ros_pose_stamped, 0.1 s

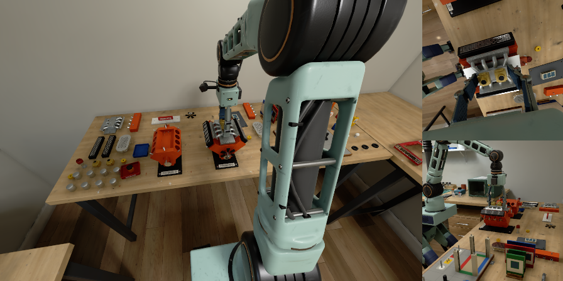R 502 -9 961, -1 0 -100, 100 0 -1, 79. Base. Camera 0 123 1393, 70 -11 -71, -15 -99 0
pose: {position: {x: 0.5024, y: -0.0088, z: 0.9607}, orientation: {x: -0.706, y: -0.708, z: 0.004, w: 0.004}}
gripper: {position: 0.0790}
base: {forward: 0.0000, left: 0.0000, turn_left: 0.000}

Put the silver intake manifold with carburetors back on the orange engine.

pose: {position: {x: 0.5024, y: -0.0088, z: 0.9563}, orientation: {x: -0.706, y: -0.708, z: 0.004, w: 0.004}}
gripper: {position: 0.0706}
base: {forward: 0.0000, left: 0.0001, turn_left: 0.000}
